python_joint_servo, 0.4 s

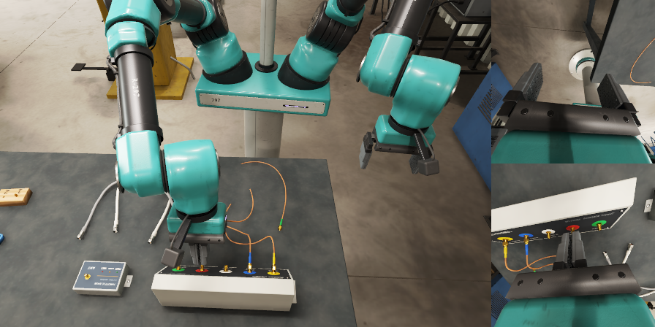R joints -9 59 63 152 -47 18, 798 -45 92, 30 3 -96, 10 -100 0, 3. L joints -2 26 112 -28 46 22, 566 315 149, 0 0 -100, 0 -100 0, 94. Camera 1048 82 633, -67 -10 -74, -14 99 -1
right.servo_j([-0.158, 1.022, 1.094, 2.654, -0.824, 0.308])
right.gripper.move(0.003)
left.servo_j([-0.026, 0.455, 1.959, -0.497, 0.802, 0.388])
left.gripper.move(0.094)

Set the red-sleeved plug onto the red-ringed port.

right.servo_j([-0.154, 1.042, 1.066, 2.658, -0.830, 0.300])
right.gripper.move(0.000)
